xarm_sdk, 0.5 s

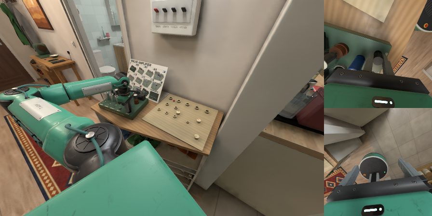R 551 -187 250, 0 0 -100, 0 -100 0, 110. L 277 660 80, 0 0 -100, -83 -56 0, 24. Base. Head 52 40. Camera 105 68 566, 47 60 -64, 79 -62 0
right.set_servo_cartesian([550.7, -186.6, 250.2, 179.9, 0.1, 0.0])
right.set_gripper_position(850)
left.set_servo_cartesian([276.5, 660.2, 80.4, -179.9, -0.1, -56.3])
left.set_gripper_position(186)
base.move(0.0, 0.0, 0.0)
head.move(51.9, 39.9)

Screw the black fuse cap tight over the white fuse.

right.set_servo_cartesian([550.8, -186.2, 250.0, 179.9, 0.1, 0.0])
left.set_servo_cartesian([276.7, 660.2, 78.2, -179.9, 0.0, -122.4])
left.set_gripper_position(0)
base.move(0.1, 0.0, 0.0)
